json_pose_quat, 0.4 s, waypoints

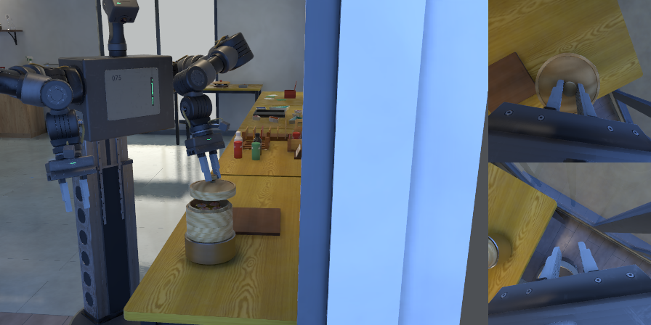R 461 -401 968, 29 -5 -95, -17 -98 0, 34. L 552 -21 983, 32 0 -95, -2 -100 -1, 24. Camera 1577 -948 1382, -67 70 -25, 72 69 0
{"right": {"position": [0.461, -0.401, 0.968], "rotation": [0.014, 0.985, -0.085, 0.151], "gripper": 0.034}, "left": {"position": [0.552, -0.021, 0.983], "rotation": [0.001, -0.987, 0.010, -0.162], "gripper": 0.024}}

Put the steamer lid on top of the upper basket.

{"right": {"rotation": [0.014, 0.985, -0.086, 0.151]}, "left": {"position": [0.558, -0.043, 0.980], "rotation": [-0.003, -0.986, 0.016, -0.163], "gripper": 0.000}}
